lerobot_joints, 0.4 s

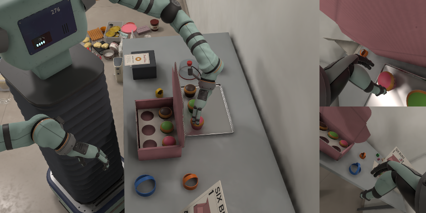R joints 53 65 -68 120 59 -53 56, 435 -148 1011, 6 5 -100, 80 60 7, 55, tips 13 5 105, 18 73 106, 3 73 106. L joints 33 54 -41 76 112 -63 -41, 481 299 903, 0 0 -100, -45 89 0, 64, tips 13 -1 105, 18 -78 105, 3 -78 105. Torso joints 377. Base. Camera 970 -377 1880, -48 46 -75, 71 71 -2
{"right_j1.pos": 52.6, "right_j2.pos": 64.5, "right_j3.pos": -67.8, "right_j4.pos": 119.7, "right_j5.pos": 58.5, "right_j6.pos": -53.1, "right_j7.pos": 56.2, "right_grip.pos": 68, "right_thumb_x.pos": 12.6, "right_thumb_y.pos": 5.3, "right_thumb_z.pos": 105.0, "right_index_x.pos": 17.7, "right_index_y.pos": 73.0, "right_index_z.pos": 105.6, "right_middle_x.pos": 3.5, "right_middle_y.pos": 73.3, "right_middle_z.pos": 105.8, "left_j1.pos": 32.7, "left_j2.pos": 54.3, "left_j3.pos": -41.5, "left_j4.pos": 76.0, "left_j5.pos": 112.3, "left_j6.pos": -62.5, "left_j7.pos": -40.9, "left_grip.pos": 80, "left_thumb_x.pos": 12.7, "left_thumb_y.pos": -1.0, "left_thumb_z.pos": 104.7, "left_index_x.pos": 18.0, "left_index_y.pos": -77.9, "left_index_z.pos": 105.3, "left_middle_x.pos": 3.2, "left_middle_y.pos": -77.6, "left_middle_z.pos": 105.2, "t1.pos": 377.4, "forward.pos": 0.0, "left.pos": 0.0, "turn_left.pos": 0.0}

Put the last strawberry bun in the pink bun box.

{"right_j1.pos": 52.6, "right_j2.pos": 64.5, "right_j3.pos": -67.8, "right_j4.pos": 119.8, "right_j5.pos": 58.5, "right_j6.pos": -53.1, "right_j7.pos": 56.2, "right_grip.pos": 69, "right_thumb_x.pos": 12.7, "right_thumb_y.pos": 5.1, "right_thumb_z.pos": 105.0, "right_index_x.pos": 17.7, "right_index_y.pos": 73.2, "right_index_z.pos": 105.6, "right_middle_x.pos": 3.5, "right_middle_y.pos": 73.5, "right_middle_z.pos": 105.9, "left_j1.pos": 30.9, "left_j2.pos": 51.0, "left_j3.pos": -41.0, "left_j4.pos": 71.4, "left_j5.pos": 111.1, "left_j6.pos": -60.5, "left_j7.pos": -46.3, "left_grip.pos": 76, "left_thumb_x.pos": 12.7, "left_thumb_y.pos": -3.0, "left_thumb_z.pos": 104.7, "left_index_x.pos": 18.0, "left_index_y.pos": -74.9, "left_index_z.pos": 105.3, "left_middle_x.pos": 3.2, "left_middle_y.pos": -74.6, "left_middle_z.pos": 105.3, "t1.pos": 377.4, "forward.pos": 0.0, "left.pos": 0.1, "turn_left.pos": 0.0}
